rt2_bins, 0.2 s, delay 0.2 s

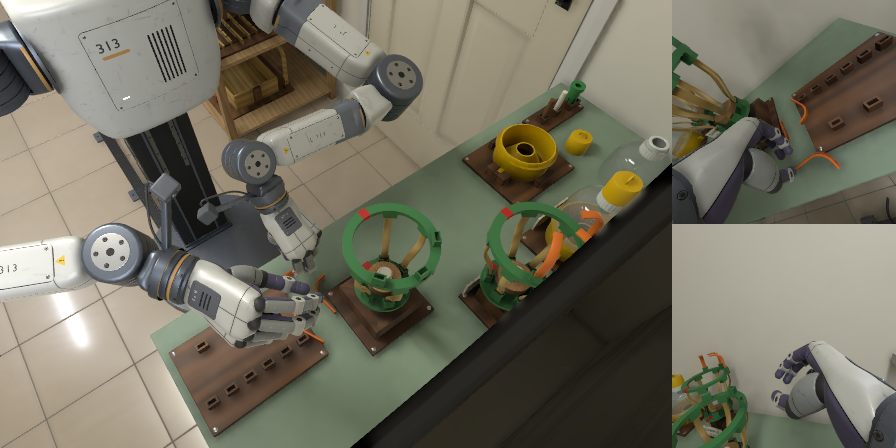R 633 -26 285, 32 79 -52, 91 -11 39, 17, tips 15 31 124, 24 62 125, 6 63 125, -10 41 66, -21 39 59. L 467 45 44, -5 4 -100, -99 -10 5, 17, tips 15 -31 125, 24 -63 126, 6 -63 126, -10 -40 66, -21 -39 59. Base. Camera 836 -132 812, -43 32 -85, 60 80 0

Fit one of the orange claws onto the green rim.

0 128 128 128 128 128 128 210 128 128 128 128 128 128 128 128 128 128 128 128 128 128 128 128 128 128 128 128 128 210 128 128 128 128 128 128 128 128 128 128 128 128 128 128 128 128 128 128
